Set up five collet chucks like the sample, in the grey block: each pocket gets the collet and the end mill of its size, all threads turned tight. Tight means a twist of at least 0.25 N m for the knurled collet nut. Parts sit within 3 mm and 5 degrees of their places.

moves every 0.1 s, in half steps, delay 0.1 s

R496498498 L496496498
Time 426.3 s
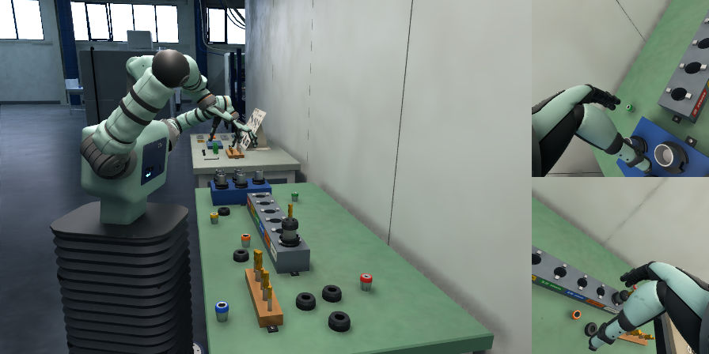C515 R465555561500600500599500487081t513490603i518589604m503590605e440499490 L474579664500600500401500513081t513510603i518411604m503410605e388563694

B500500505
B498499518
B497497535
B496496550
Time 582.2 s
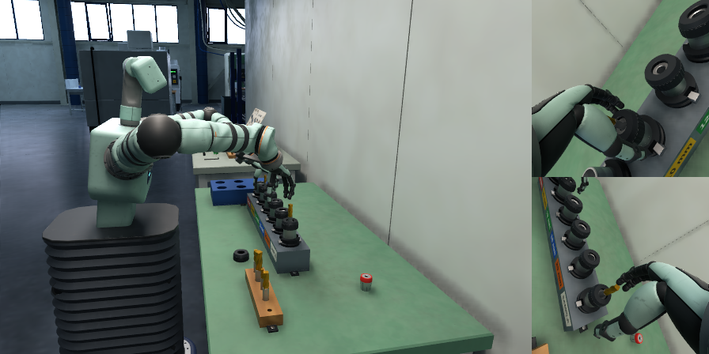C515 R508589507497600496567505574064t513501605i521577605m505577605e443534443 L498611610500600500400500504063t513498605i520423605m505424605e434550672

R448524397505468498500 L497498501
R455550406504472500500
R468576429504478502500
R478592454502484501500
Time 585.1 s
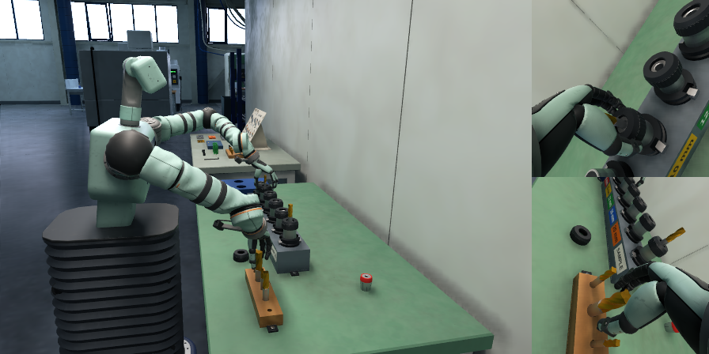C515 R495624481500600500544500590047t513508605i520567605m505568606e430541435 L498612611500600500400500510046t513491605i520432605m505432605e433550673

R497516501t500504500i500495500m500495500 L497496501500528500500
R496514503t500504500i500495500m501495500 L497496501500552500500t499486498i499508499m500508498
R496512503t500504500i500495500m501495500 L496498503499572502500m500508499
R497510501t500505500i500495500m500494500 L496498503499586502500
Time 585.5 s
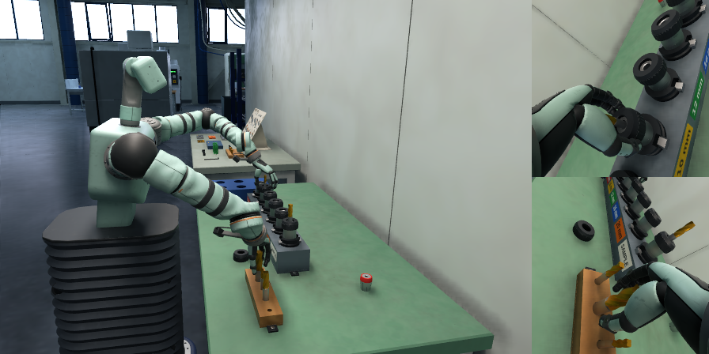C515 R495628481500600500544500590036t513513605i520561605m505561606e433542435 L498612611500600501408499538044t513490604i520433605m505433605e431551675

Rt500505500i500495500m500494500 L496496503498592499500
Rt500505500i500495500m500494500 L498496504498594499500
Rt500505500i500495500m500494500 L499498502500592500500
Rt500505500i500495500m500494500 L497498501500594500500
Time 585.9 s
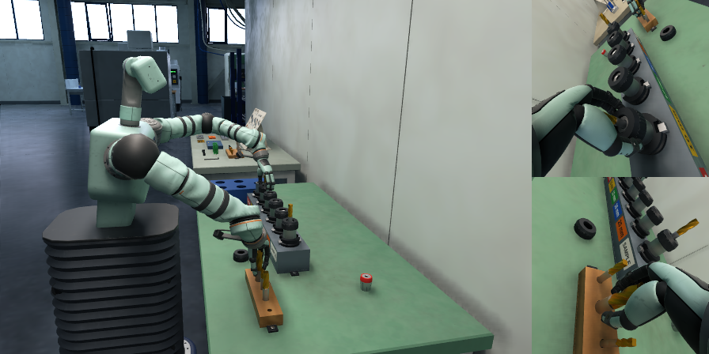C515 R495630481500600500544499590024t513518605i520555605m506554606e433543435 L498612611500600501453499589044t515489604i520433605m505434605e430556676

R497498501t500505500i500495500m500494500 L496498500499594502500
Rt500505500i500494500m500494500 L496496500499588502500t496487498i500510499
Rt500501500i500498500 L496496500500554500500
Rt500508498i499497499m500497498 L497498501501520498500t491487498i500509499
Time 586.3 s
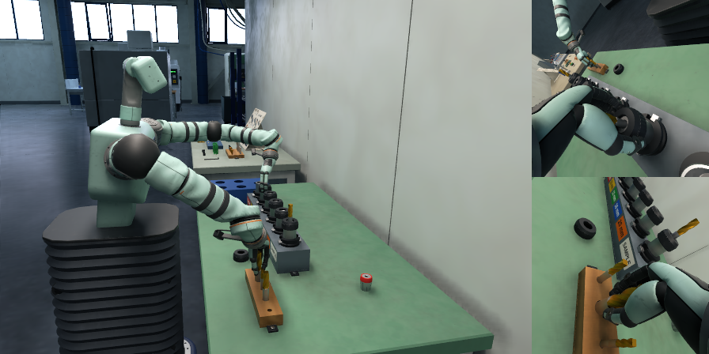C515 R495630481501600500544499590015t513522605i520550606m506548606e433543435 L498612611500600500517500599043t517490604i520433605m504434605e439564667

Rt501515495i498494497m499494496
Rt502520493i498491496m499491495
Rm499491495
R497492501i499489496m499490495
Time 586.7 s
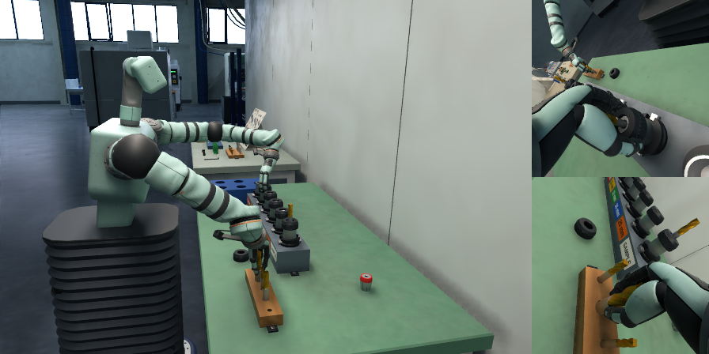C515 R495630481501600500544499590012t513525604i520550605m505548606e433543435 L498612611500600500520500598043t515490604i520433605m504434605e440564665

R497480501t501518494
R499464502m500490495
R498444504 Lt493487498m502507498
R497424505
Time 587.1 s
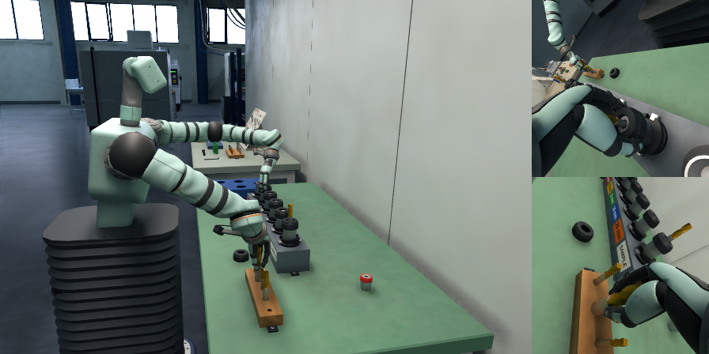C515 R496625481501600500544499590011t513525604i521550605m505546605e432542435 L498612611500600500520500598043t515490604i520433605m504434605e440564665

R502404514499502502500
R506392529499506502500
R511398550500514500500
R518410569500520500500i496488495m500492496
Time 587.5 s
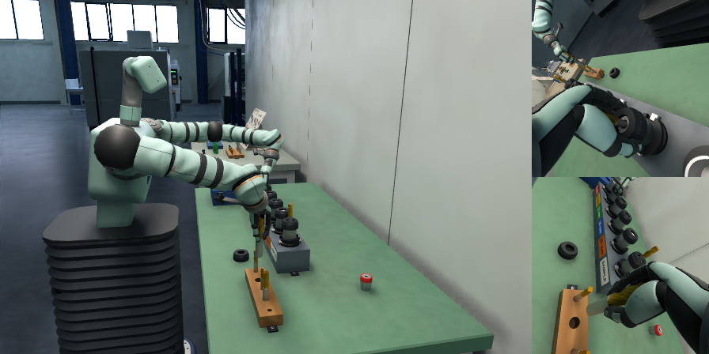C515 R497605485500600500547500588011t513525604i522550605m505546605e425538434 L498612611500600500520500598044t514490604i520434605m505434605e440564665

R523430589500522500500
R526448602500526500500
R529464608502530501500e577488538
R529476612503530499500
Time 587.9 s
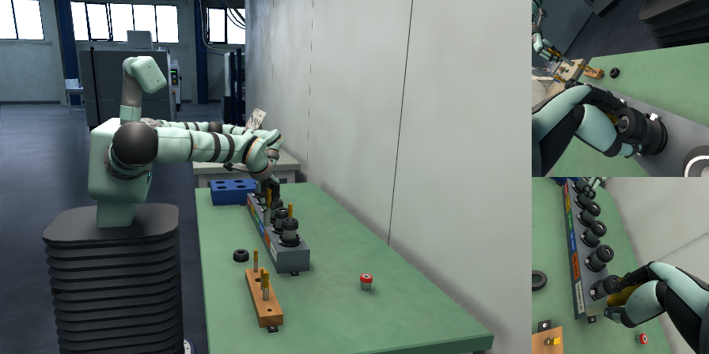C515 R503592505500600499563501578011t513525604i520550605m506546605e433537437 L498612611500600500520500598044t513490604i520434605m505434605e440564665

R529482614501530498500
R528486612501530498500
R524490601501528498500
R520496586501524498500
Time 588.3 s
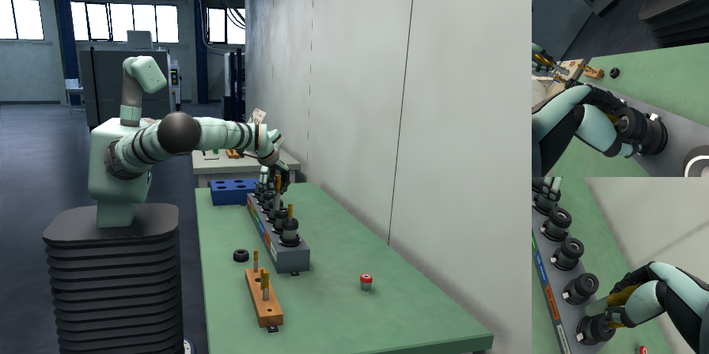C515 R510589529500600500578501562011t513525604i520550605m506546605e452533450 L498612611500600500520500598044t513490604i520434605m505434605e440564665

R514506563501516498500
R507514539501510498500
R503508517
R497500505500502500500
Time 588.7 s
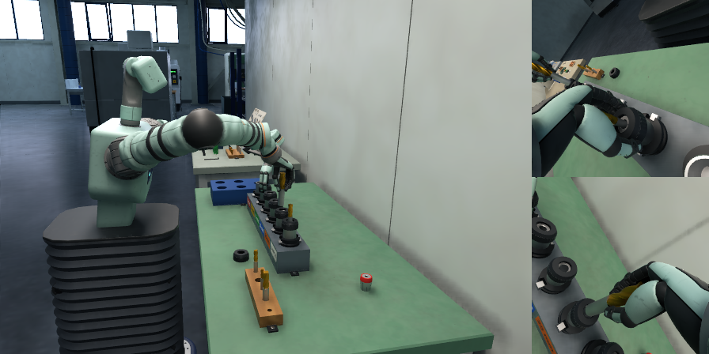C515 R513591541500600500585500553011t513525604i520550605m506546605e462532461 L498612611500600500520500598044t513490604i520433605m505434605e440564665

hold
hold
R497496501
hold
hold
R496496500
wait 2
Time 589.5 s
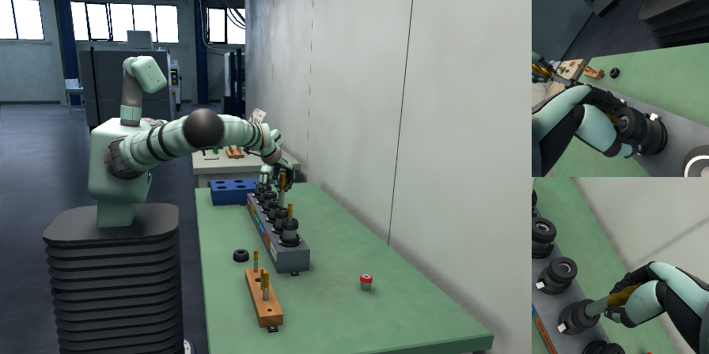C515 R513591541500600500585500552011t513525604i520550605m506546605e463532462 L498612611500600500520500598044t513490604i520433605m505434605e440564665

R497496501
hold
R500498500 L496496503500500500500t497493500i500504500m500503500
R505504498 L496496503500496500500t499500500i500501500m500501500
R505510498 L496498503500484500500t500501500i500499500m500499500
R501516498 L496498503500464500500t500502500i500499500m500499500
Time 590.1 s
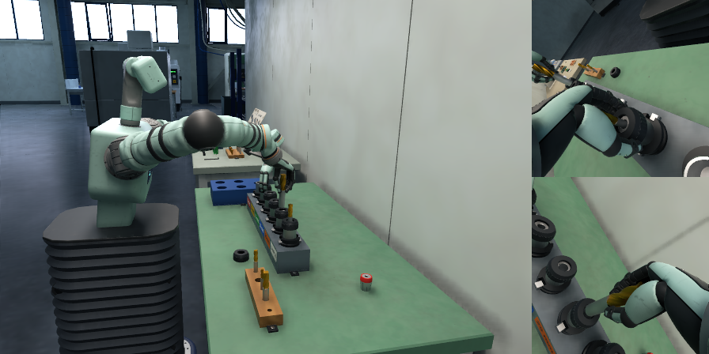C515 R514592541500600500585500552011t513525604i520550605m506546605e463533462 L498612611500600500518500598045t512490605i520433605m505433606e440564666

R498516499 L496498503500442500500t500502500i500498500m500498500e470486534
R497514501 L496496503500424500500t500503500i500498500m500498500
R497508501t503518494i498488496m499493497 L496496500498436499500t500505500i500494500m500493500
L496496498496470498500t500503500m500493499
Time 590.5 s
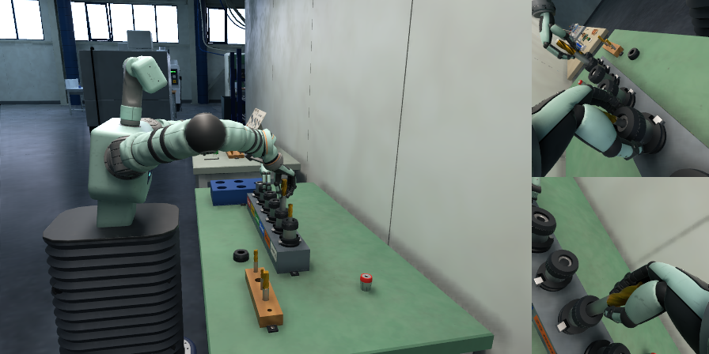C515 R514597540500600500585500552011t513525604i520550605m506546605e464535462 L498612611500600501477499597050t512493604i521430605m505430606e434560673

L498496499498492499500m500495500
Lm500499500
hold
hold
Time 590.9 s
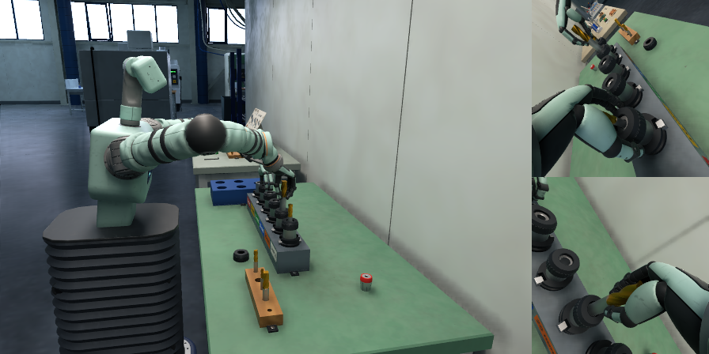C515 R514597540500600500585500552011t514525604i520551606m506546605e464535462 L498612611500600500464500593058t512496605i521425605m505424605e432559675

hold
L496496500
L496496498
hold
hold
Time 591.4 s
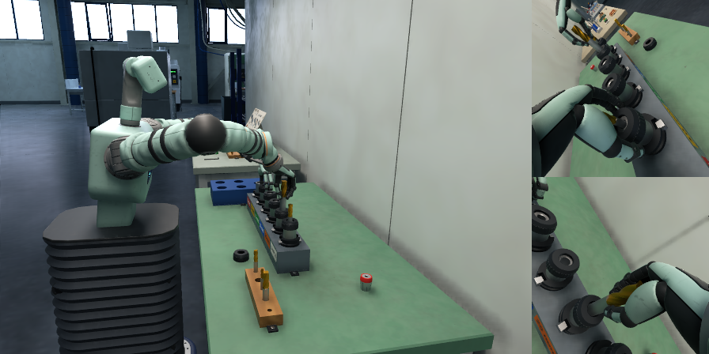C515 R514597540500600500585500552011t514525604i520551606m506546605e464535462 L498612611500600500464500593058t512496604i521425605m505425605e432559675

hold
R493506501
R490518502
R493526501
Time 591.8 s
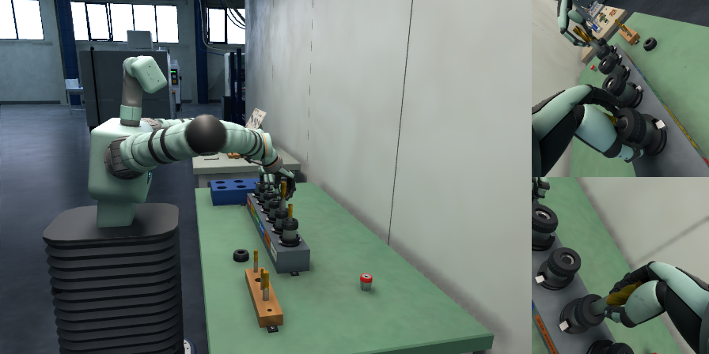C515 R514599541500600500585500552011t514525604i520551606m506546605e464536462 L498612611500600500464500593058t512496604i521425605m505425605e432559675

R494528499
R494522499
R495514502e507506508 L496496500
R495504502e505502507
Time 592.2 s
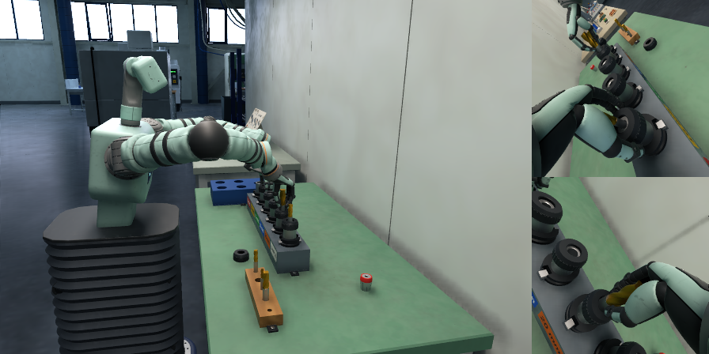C515 R514605541500600500585500552011t514525604i520551606m506546605e465539462 L498612611500600500464500593058t512496604i521425605m505425605e432559675

R493498501e503502504
Re503502504
hold
R496496500t500514496i498490496m499495498 Lt500497500i499503500m500503500
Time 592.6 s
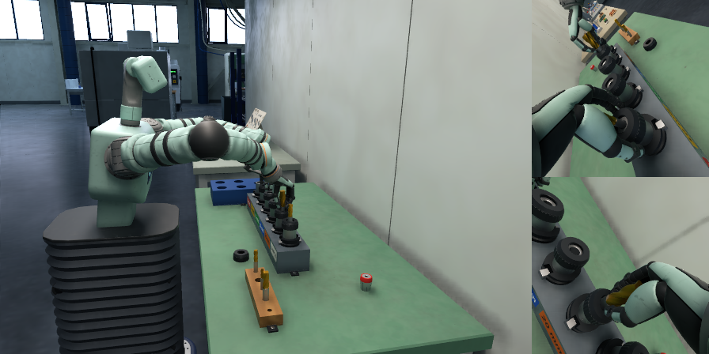C515 R514606541500600500585500552011t514525604i520551606m506546605e466539463 L498612611500600500464500593058t512496604i521425605m505425605e432559675

Rt500505499i499497499m500498499 Lt500492500i499509500m500508500
R496494500t500499500i500501500m500501500 Lt500488500i500512500m500512500
R496492500i500501500m500501500 Lt500493500i500508500m500509500
R497486501t501498500i500501500m500502500 L498496499500502500500t501490499i500504500m500503499
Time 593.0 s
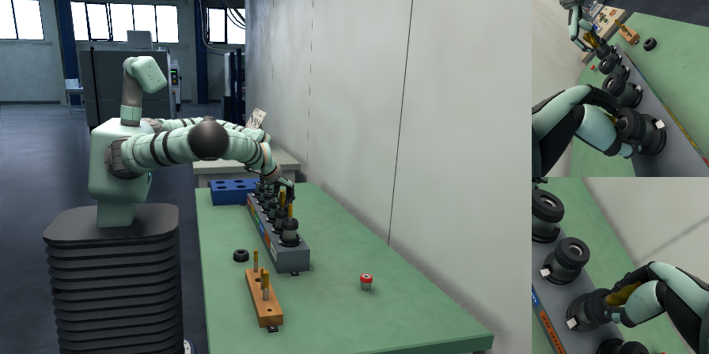C515 R513605541500600500585500552014t513523604i521553606m506547606e466539462 L498612611500600500464500593045t512490605i520433605m505432606e432559675

R497464501t501498500i500502500m500502500 L497496501500518500500t502474494i499511498m500509496
R503440495500502500500t500495500i500506500m500507500 L497498501500536500500t504460487i498518496m500516494
R524424474500508500500t499490500i500511499m500515499 L498498499500544500500t503461487i498519496m500517495
R548424448500514500500t499485500i499514499m500519499 L499496497500544500500t501459485i498523495m500521494
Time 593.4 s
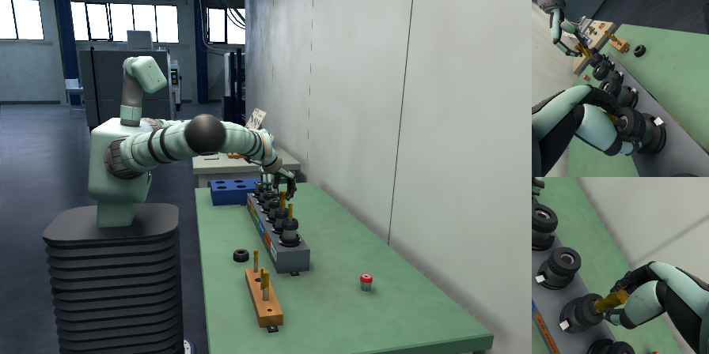C515 R515596540500600500586500551022t514520604i521557606m506552606e464536462 L498612611500600500481500598042t516487604i520433605m504433605e434561673

R567454426500520500500t499483500i499516500m500519500 L497496496501544498500
R580488414500524500500t500484500i500515500m500517500e496504494 L497496496501542498500t496460485
R585514408500526500500t500491500i500510500e505516498 L496496498500528500500
R585526408498526499500t500497500e512522503 Lt492460484m502517494
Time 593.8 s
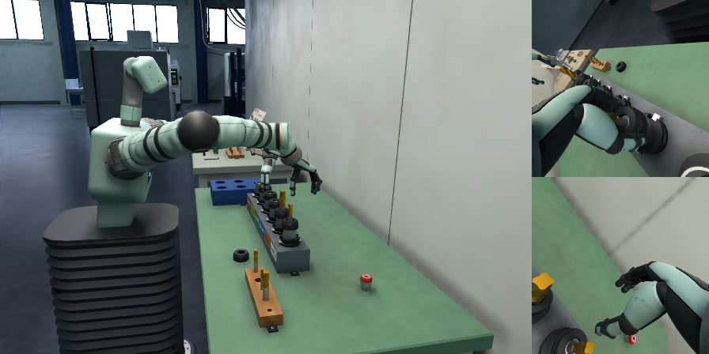C515 R531589523499600501593500537062t513501605i520576606m506575605e461533459 L498612611500600500511500599040t522488605i519433605m503436605e439564668

R584530410499526497500 Lt490461486i499522495m503516495
R583532412499526497500 Lt489462486i499521495m503515495
R583538414499526497500 Lt488463487
R580544414499526497500 Lt487465488i499519496m502515495
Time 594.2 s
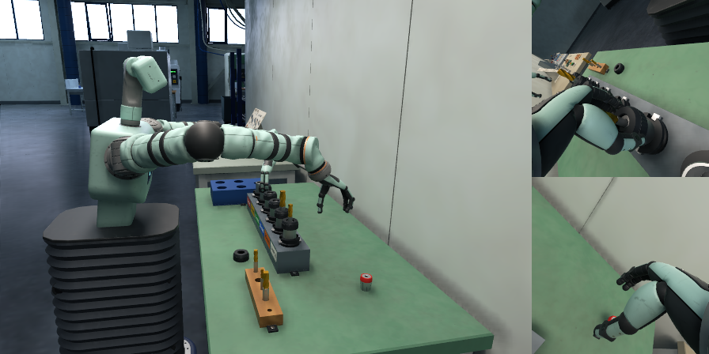C515 R550597503499600501598501518066t513500605i520578606m506579605e464539460 L498612611500600500512500599041t521488605i520433605m503435605e439564667

R572562422497524496500 Lt486466488m502514495
R564582433497520496500 Lt486467489i499518497m502514496
R547598450497514496500 Lt487467489
R530608466499510497500
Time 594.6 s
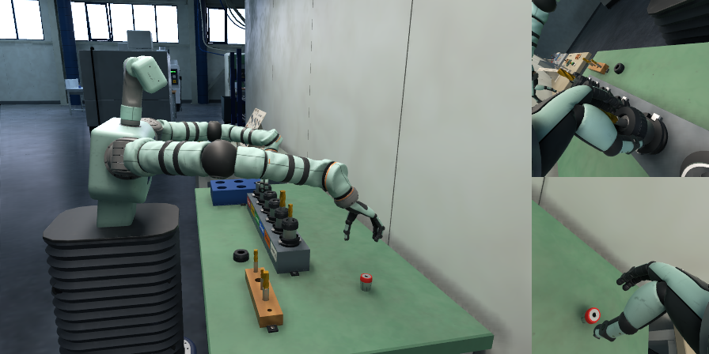C515 R566612487499600501600501502066t513500605i520578605m506579605e471551467 L498612611500600500512500599042t516488605i520433605m503435605e439564667

R514592480499506497500
R502568492496504498500
R496536500
Lt490465488i499518496
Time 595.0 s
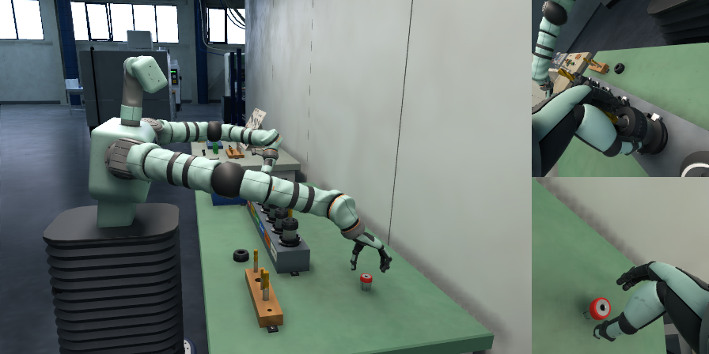C515 R570630483499600500600501498066t513500605i520578606m506579605e475566475 L498612611500600500512500599042t515488604i520433606m504435605e439564667

R495498502
hold
R496498500t500502500i500498500m500497500 Lt494472493i499514498m501512497
R495510502t500508500i500492500m500491500 Lt496491499i499505500m501504499
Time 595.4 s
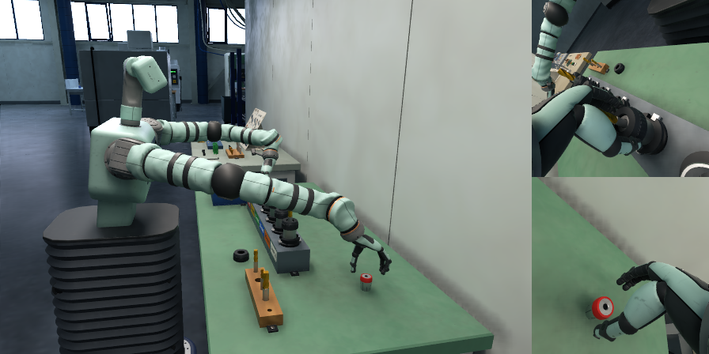C515 R570631483500600500600500498066t513500605i520578606m506579605e475567476 L498612611500600500511500599042t514488604i521433605m504435605e439564667

R494524504t500511500i500489500m500488500 L496494498t500501500i500499500m500499500
R495526502t500511500i500489500m500488500 L498492499t500501500i500499500
R494518499t500510500i500489500m500488500 L497488501t499501500i500498500m500498500
R493508501t500510500i500488500m500488500 L497476501t499501500i500497500m500498500
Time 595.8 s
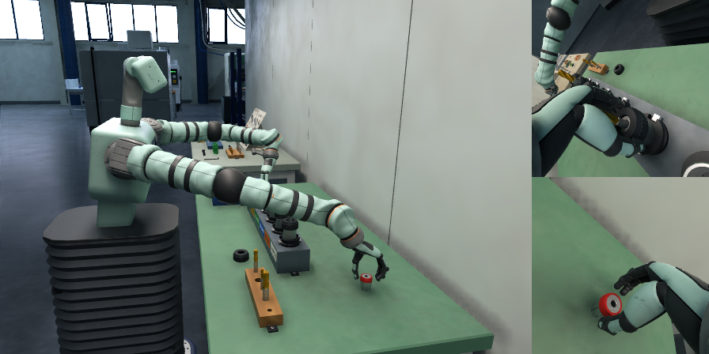C515 R570636483500600500600500498042t513511605i520566606m506565605e476571478 L498611611500600500513500599047t515492605i521432606m503433605e439564667

Rt500510500i500494500m500495500 L496460500t499505499i500494500m500494500
Rt500499500i500497500m500498500 L495442502t499509499i500490500m501490500e504464497
Rt501508498i499495499m499496499 L494428508502496501500t499508500
Rt502524492i498488496m499488495 L488422525502486501500t499504500i499496499
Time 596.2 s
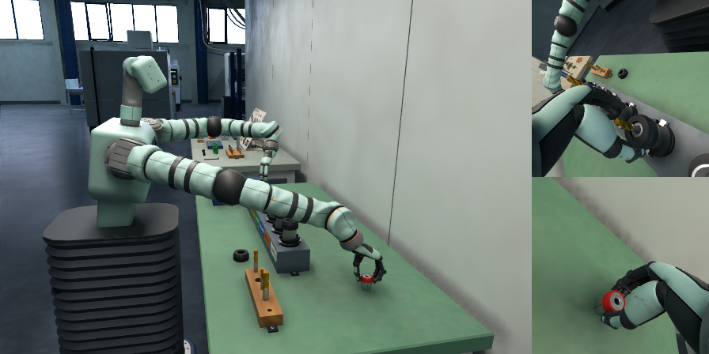C515 R570637483500600500600500498029t513517605i520559606m506558605e476572479 L498601611500600500513500599061t514498604i521423606m504425606e439559667

Rt504537484i498481493m499483492 L478426540500476500500i499500500m501498500
R494494504 L469440558498468499500t500499500
R493490505t504536483i497479492m499481492 L464458574497460501500t500499500i500501500m501500500
R490472511t504534485i497480493m499482493e502476492 L460474581499456502500
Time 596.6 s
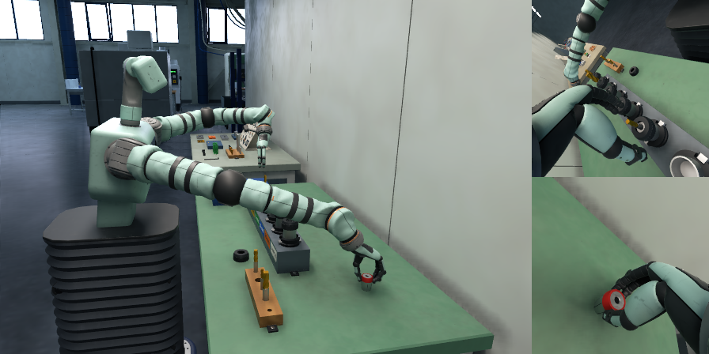C515 R570638483500600500600500498024t513520604i521557605m505556604e476572479 L493587621501600500492500600065t513500604i520422606m505422606e431550675

R485452522501498498500t503530488i497482494m500485494e500452478 L458484582500454500500
R470442552501494498500t502525492i498485496m502489496 L457490584500454500500
R453440582500490500500t501519494i498487497m502493497 L457496584499454502500
R445442598501488503500t500514496i498489497m501494498 L459498583499454502500
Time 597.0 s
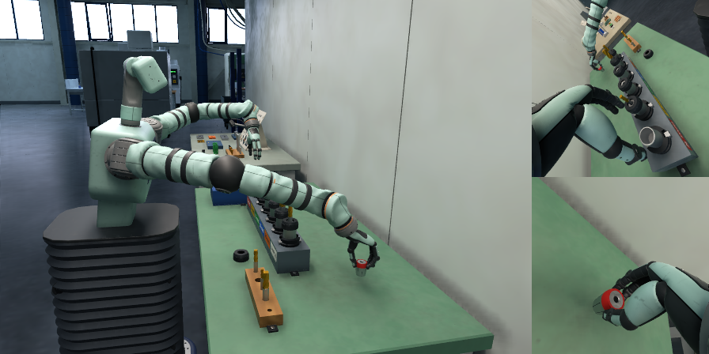C515 R566629492501600500600499501023t513520604i521558606m504554605e475561473 L484584640501600500458500591064t513499604i520423605m505422606e411545687

R442448605501488503500t500511498i498491498m501496499 L459498583500454500500
R442452610500488500500t500507498i498493498m501497499 L459498583500454500500
R442454610500488500500t500506499i499494499m501498499e504458520 L459498583502452501500
R442454610502488501500e506462528 L459498583502452501500
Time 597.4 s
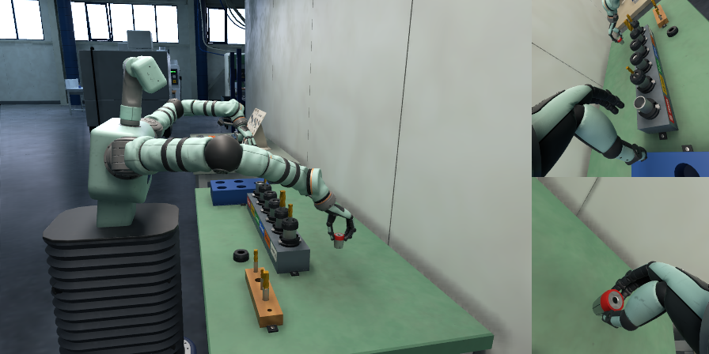C515 R553618515501600500600499510025t512519604i521557606m505555605e473549471 L476585658501600500428501570064t513499604i520423605m505422606e391541692

R442454610501488503500t501512498i498492498m500496499e508470533 L459498580500454500500
R444454610501488503500t502519495i498489497m500493498e509470540 L461496575500458500500
R442456610500488500500t502520494m500493497e511474546 L465498567500462500500
R443456608500488500500t502518495e510472552 L474498552500470500500
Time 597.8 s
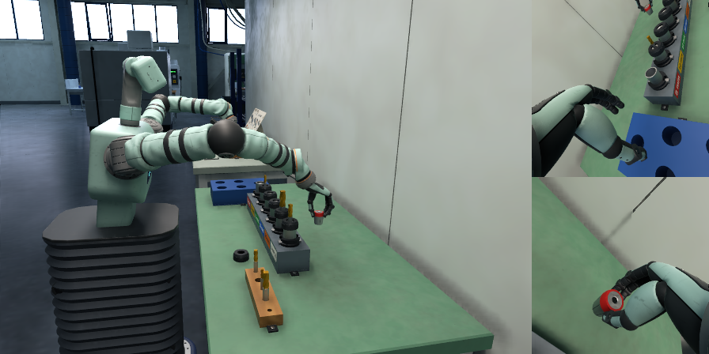C515 R541610539500600500598500518024t512519604i520557606m506554605e474540478 L467585676501600500409501541064t513499604i520423605m505422606e375537691

R445454607502488501500t502516496m500494498e509472558 L483496534502478501500
R444456606502488501500m499495498e509474563 L490498515
R444454606500488500500t502515496i498490497e505476567
R444454604500488500500t502514497m500495498e501476570
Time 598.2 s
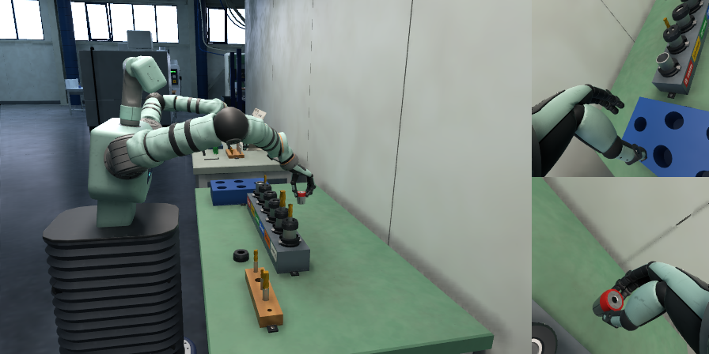C515 R529600563500600500596500527024t512519604i521557606m505554605e476534490 L464585683500600500404500529064t513499604i520423605m505422606e369535689

R444456604500488500500e498476577 L497496496500500500500
R444454606500488500500
R442454605502488501500t502515496
R443456603502488501500
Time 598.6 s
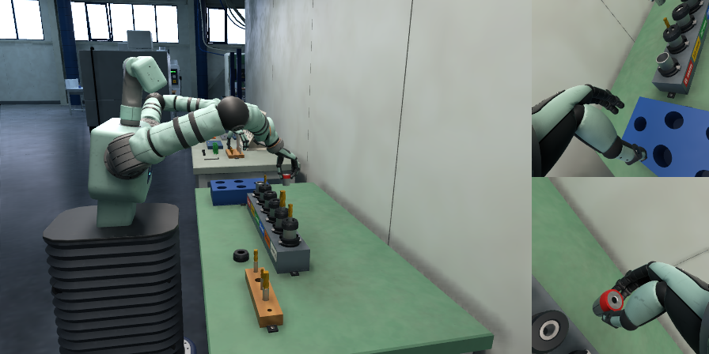C515 R517591587500600499593500536024t513519604i520557606m506554605e475528507 L464585683500600500404500528064t513499604i520423605m505422606e369535689

R444456604503488499500
R444456604503488499500t502517496i498489497 L499496497
R444462604500488500500m500494498
R442480605500488500500t502518495
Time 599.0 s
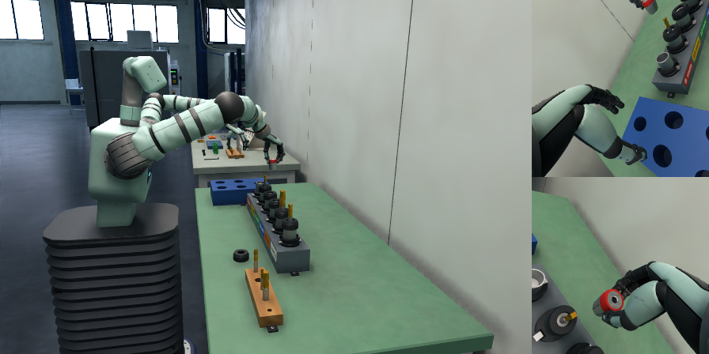C515 R504582611500600500590500544024t513519604i520557606m506554605e471526525 L464585683500600500404500529064t513499604i520423605m505422606e369535689

R444506601503488499500e463522593
R456548581503490499500
R469580554501492498500
R485580526t502516496
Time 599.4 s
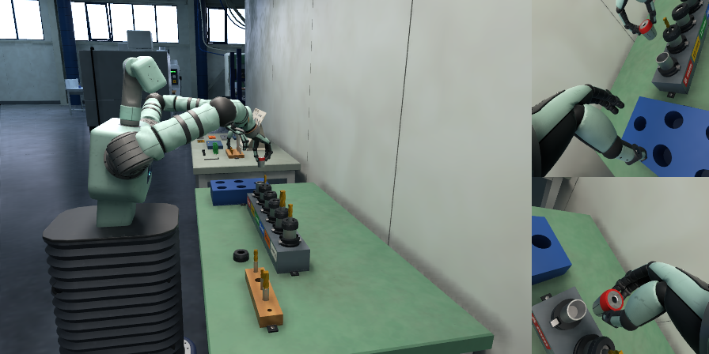C515 R494589632499600499586501551024t513519604i520557606m506554605e464531545 L464585683500600500404500529064t513499604i520423605m505422606e370535689

R495562506
R497532496
R498508495503500499500
hold
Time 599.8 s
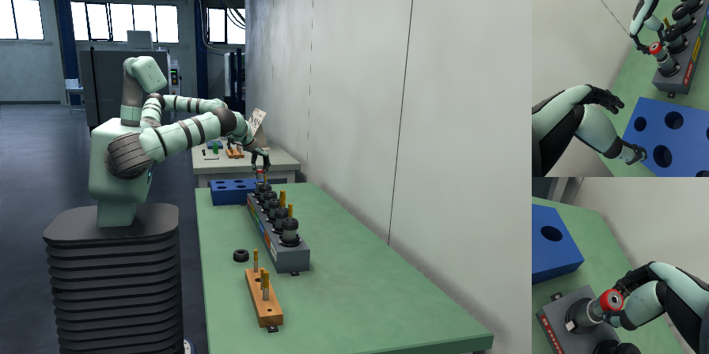C515 R493601635500600500585500552024t513519604i520557606m506554605e463539549 L464585682500600500404500529064t513499604i520423605m505422606e370535689

hold
hold
Rt501515496i498489497m500495498 L499496497
R500496496 L500496496
R499496493 L501494494
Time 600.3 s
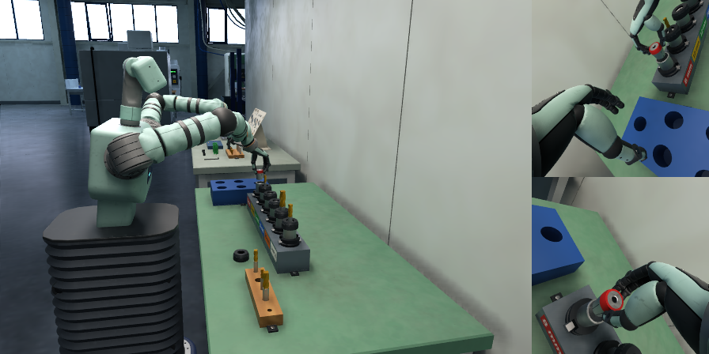C515 R493601635500600500585500552024t513519604i520557606m506554605e464539549 L464585683500600500404500529064t513499604i520423605m505422606e370535689

hold
hold
R499494497t502517496
hold
R500502496
